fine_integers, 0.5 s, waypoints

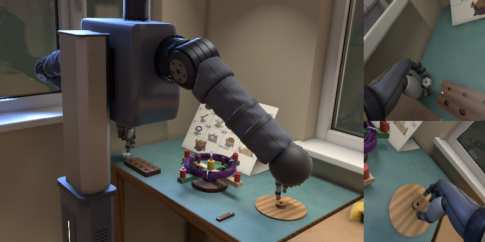R 477 -245 59, -1 1 -100, 95 30 -1, 30, tips 15 16 124, 15 78 125, 6 43 74, -10 40 66, -22 39 59. L 297 415 59, 0 0 -100, -70 -72 0, 36, tips 14 -21 125, 23 -73 126, 7 -72 126, -10 -40 66, -21 -39 60. Base. Camera -588 -953 658, 63 73 -28, 76 -64 4
47667,-24477,5917,-18531,-25227,-26,3022,1511,1561,12386,1503,7820,12525,594,4346,7406,-972,3993,6638,-2165,3894,5929,29735,41531,5882,-29056,11820,13,3644,1441,-2080,12504,2327,-7254,12568,668,-7195,12567,-969,-3987,6599,-2090,-3930,5952,0,0,0

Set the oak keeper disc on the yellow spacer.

47847,-24599,2209,-18760,-25226,4,3016,1527,1627,12384,1509,7751,12522,595,4348,7419,-974,3993,6641,-2147,3895,5941,29735,41544,5872,-29058,11818,11,3683,1456,-2042,12502,2310,-7222,12566,666,-7199,12564,-972,-3988,6557,-2151,-3932,5899,-4,1,-1
